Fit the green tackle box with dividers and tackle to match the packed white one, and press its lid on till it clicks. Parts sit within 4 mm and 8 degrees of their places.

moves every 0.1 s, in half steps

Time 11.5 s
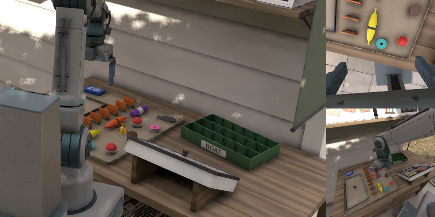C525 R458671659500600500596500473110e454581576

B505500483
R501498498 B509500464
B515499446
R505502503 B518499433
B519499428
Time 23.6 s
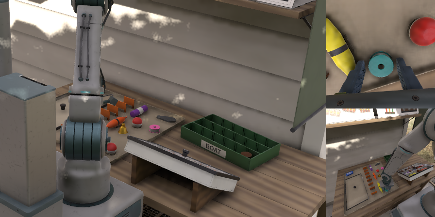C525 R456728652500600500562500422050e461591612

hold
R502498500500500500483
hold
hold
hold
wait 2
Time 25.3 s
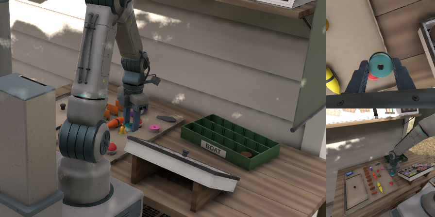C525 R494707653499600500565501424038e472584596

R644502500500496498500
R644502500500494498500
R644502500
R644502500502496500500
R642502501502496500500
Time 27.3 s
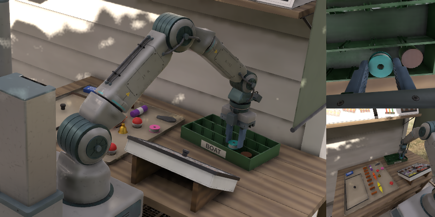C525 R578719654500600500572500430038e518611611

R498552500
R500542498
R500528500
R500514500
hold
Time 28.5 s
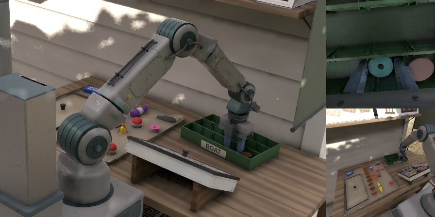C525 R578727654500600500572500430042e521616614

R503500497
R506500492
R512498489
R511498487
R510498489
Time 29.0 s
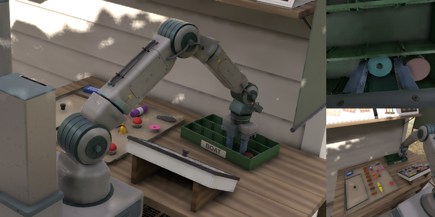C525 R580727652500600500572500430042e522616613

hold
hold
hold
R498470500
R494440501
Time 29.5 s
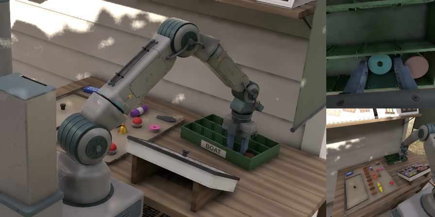C525 R581723652500600500572500430042e522615612

R470418505
R438422509500498500500
R403446515500496500500
R379474517500496500500
R363496521500496500500
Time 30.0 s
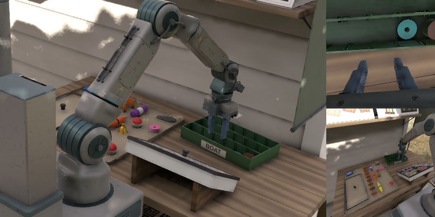C525 R559710654500600500573500432042e507601608

R359500522500494500500
R357500520
R357500520499494502500
R357502520499494502500
R357502522500494500500
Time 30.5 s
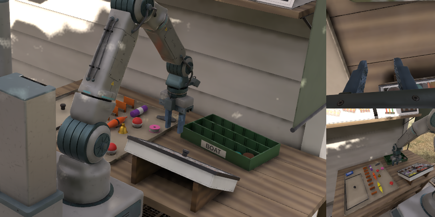C525 R523710659500600500577500436042e489592606

R357500522500496500500
R355500521500496502500
R357500520499494502500
R357502520500494500500
R357506522500494500500
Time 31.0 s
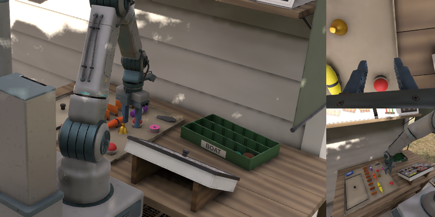C525 R486710665501600500579500439042e474588605

R357510522500494500500
R363516519
R371520519500496502500
R400520514500496502500
R432514510
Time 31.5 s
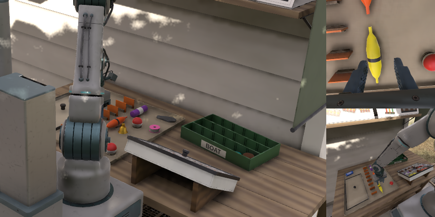C525 R456715669500600500582500443042e462590610

R466506504
hold
R500500500
hold
hold
R502526500
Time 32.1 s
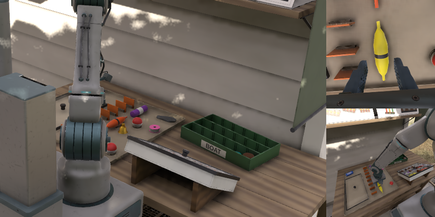C525 R453715669500600500582500443042e461591611

R504552499
R502562500
R500548500
R500526498
hold
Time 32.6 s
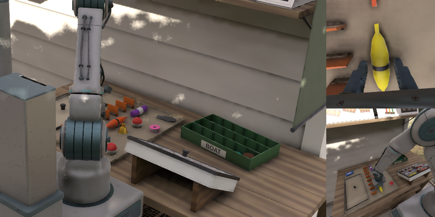C525 R453727669500600500582500442042e460596619

hold
R500500500500500500479
hold
hold
hold
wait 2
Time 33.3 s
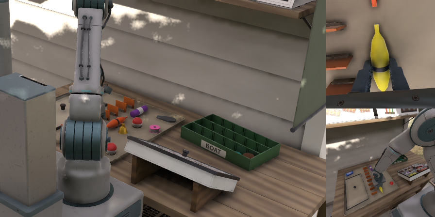C525 R453727669500600500582500442027e460596619

R500472500
R502442500
R515412501500504500500
R535408500500512500500
R570428501500524500500
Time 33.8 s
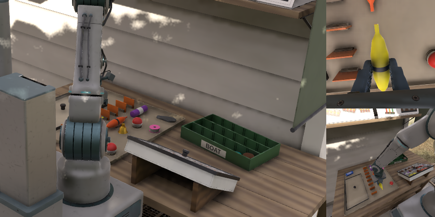C525 R456712669500600500580500440027e462590609

R603460500500534500500
R628486502498542500500
R637496504500546500500
R641500503500546500500
R640502501500546498500
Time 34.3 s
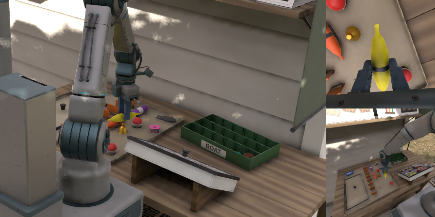C525 R487707670499600500554501416027e471589607

R642502501500548498500
R640502501500548500500
R640502501500546500500
R641502503500546498500
R641502503500548498500
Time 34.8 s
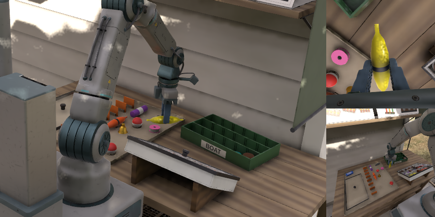C525 R522707671499600500515500401027e484595614

R640502501502548500500
R640502501502546500500
R640502501500546498500
R641502503500546498500
R641504503500548498500
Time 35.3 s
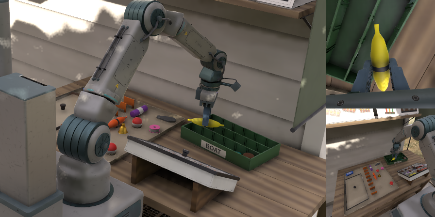C525 R558707671500600499474499404027e500607622

R640508501502548500500
R638514502502546500500
R634520502502544500500
R624524501500540498500
R595522502500532498500
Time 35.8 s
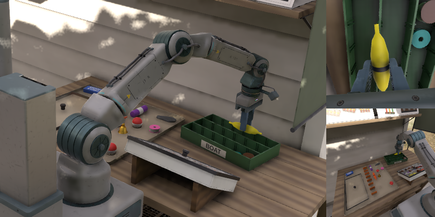C525 R592711672499600500438499421027e521630627

R564516503501522498500
R533506502502512500500
hold
hold
hold
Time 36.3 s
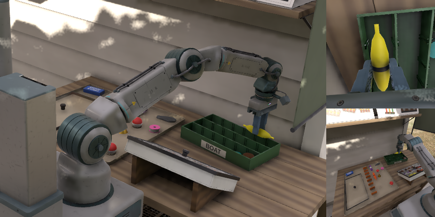C525 R601713672499600500430500429027e528640626

hold
R500518498
R498538499
R498552499
R500552500
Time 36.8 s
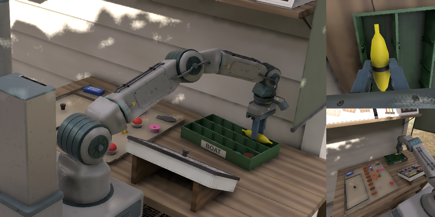C525 R601719672499600500430500428027e528642627

R500540500
R500528500
R500514500
hold
hold
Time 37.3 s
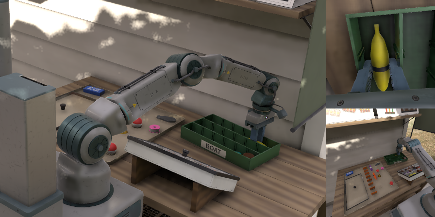C525 R601726672500600500430500428027e529644628

R500500500500500500510
R500500500500500500504
hold
hold
hold
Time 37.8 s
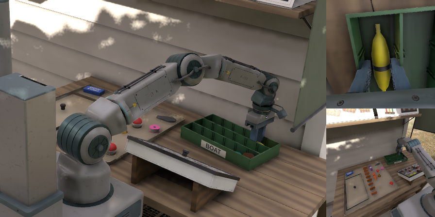C525 R601726672500600500430500428031e529644628

hold
R498470500
R492440502500498500500
R467418508500488498500
R435426514500474500500
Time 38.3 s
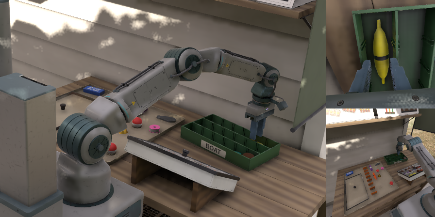C525 R599716672500600500432500426031e526638627

R398448523500460500500
R377478528498452500511
R363496531498446500500
R360500532500444500500
R360500532500444502500
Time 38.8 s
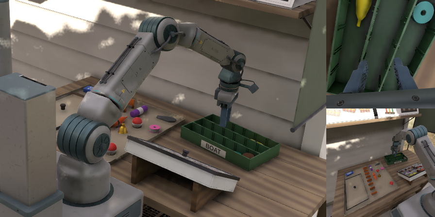C525 R568710679501600500468501405042e506616627

R360500532498446500500
R360502532498446500500
R358502532500444502500
R360500532500444502500
R360500532500444500500
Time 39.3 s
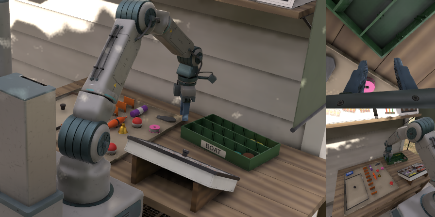C525 R533710687500600500517500401042e490606626

R358500532498446500500
R360502532498446500500
R362506531500444502500
R362510531500444502500
R365516529500446500500
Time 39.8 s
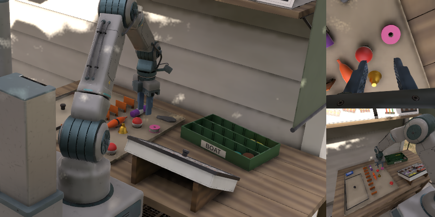C525 R497711695500600500561500421042e477602626

R373522529500450500500
R400518522500462500500
R432512516500474502500
R467506508500488502500
hold
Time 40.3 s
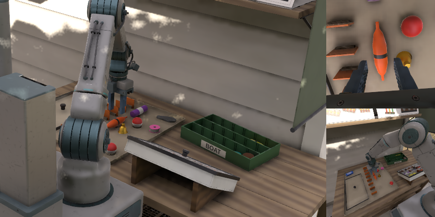C525 R474715700500600500582500443042e470604629

R500500500500500500500
hold
hold
R501528498
R501554498
R501562498
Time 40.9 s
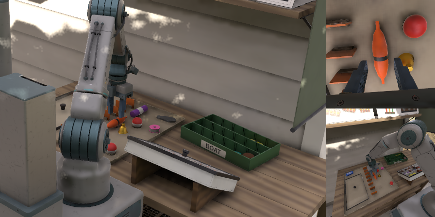C525 R474720699500600500582500443042e470606632

R502548500
R502526500
hold
hold
R500498500500500500480
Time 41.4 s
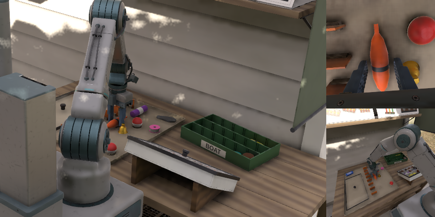C525 R475727700500600500582500443042e470609635

hold
hold
hold
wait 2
R500474500
R502444500500498500500
